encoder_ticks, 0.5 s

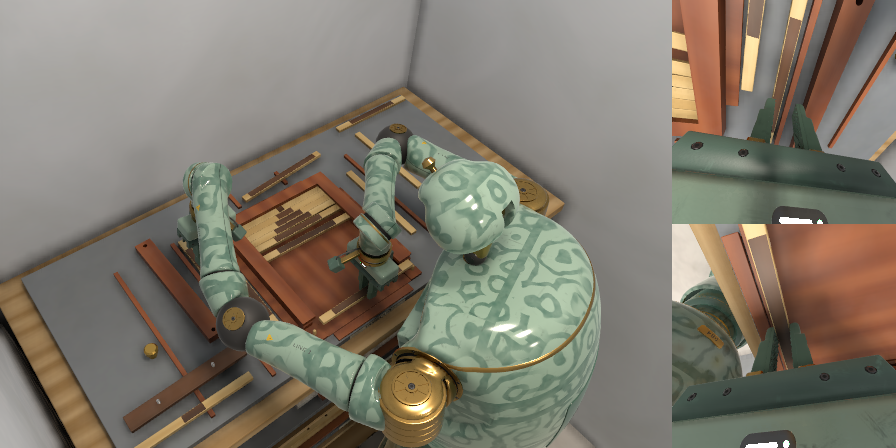R joints 99 17 -82 132 133 -123 88, 323 -34 65, 0 0 -100, 94 -35 0, 17. L joints 98 7 -65 57 117 -142 -101, 648 101 96, 5 14 -99, 33 93 14, 24. Torso joints 201. Base. Camera 41 663 1137, 31 -58 -76, -85 -52 5
3172,2239,1119,3555,3557,653,3049,17,3158,2128,1314,2701,3382,436,898,24,201,0,0,2048

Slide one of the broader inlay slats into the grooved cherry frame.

3105,2257,1106,3532,3488,640,3006,12,3160,2127,1314,2699,3383,436,897,24,200,0,0,2048
